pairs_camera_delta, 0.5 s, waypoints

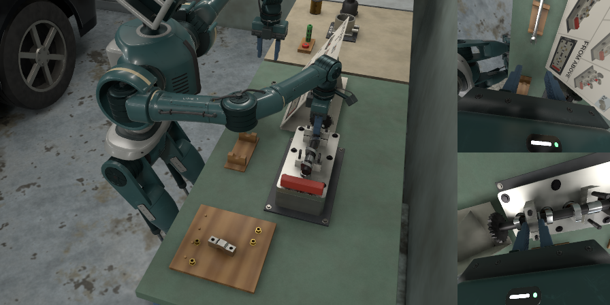R 274 -77 1353, 0 75 66, -33 63 -71, 19. L 134 -333 1497, -1 75 66, 95 21 -23, 47. Base. Camera 1823, 0 -75 -66

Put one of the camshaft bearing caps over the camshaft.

R: position x=+0 y=+2 z=+2 rotation rx=-0.1 ry=-0.4 rz=-0.3 grip=+15 | L: position x=+0 y=+0 z=+0 rotation rx=+0.4 ry=-0.1 rz=+0.1
